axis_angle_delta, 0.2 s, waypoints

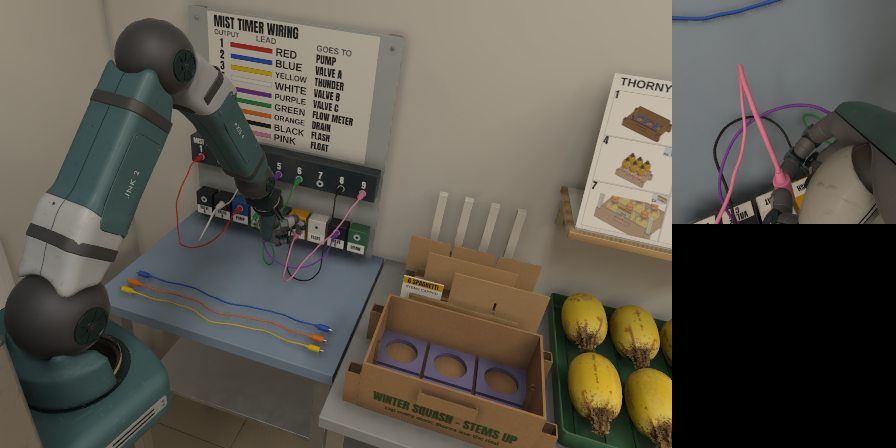R 638 16 146, 78 -42 -47, -12 64 -76, 2, tips 16 35 106, 19 58 109, 7 45 63. Camera -190 -500 779, 76 39 -52, 50 -86 9

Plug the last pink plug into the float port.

position: 3.8 1.0 -2.8; rotation: -0.39 0.12 0.91 2.7; gripper: 0.0; thumb: 0.4 1.6 -1.0; index: 0.3 -1.7 -1.2; middle: 0.0 0.0 0.0
